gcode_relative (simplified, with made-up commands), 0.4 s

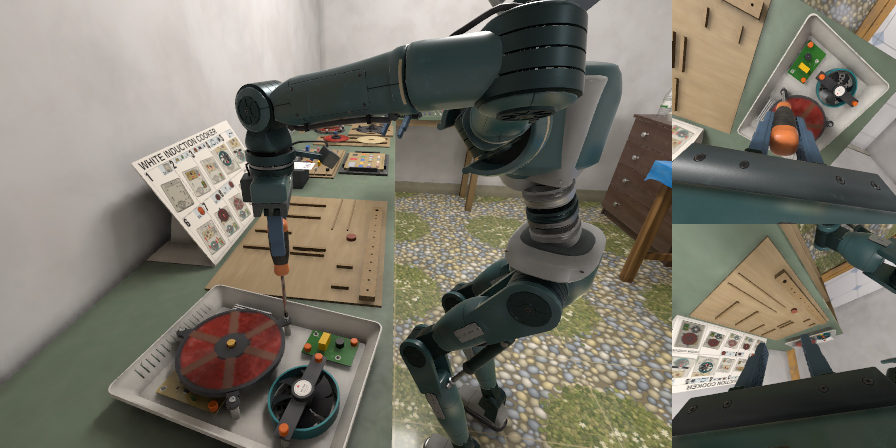R 444 -57 1022, -11 71 -70, -99 -15 -1, 46. L 216 581 994, 0 0 -100, -71 70 0, 29. Base. Camera -173 859 1275, 61 -64 -47, -73 -68 -1

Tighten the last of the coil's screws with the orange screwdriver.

T2 G91 G1 X0.5 Y1.8 Z0.8 A0.0 B0.0 C-49.5 S15.8
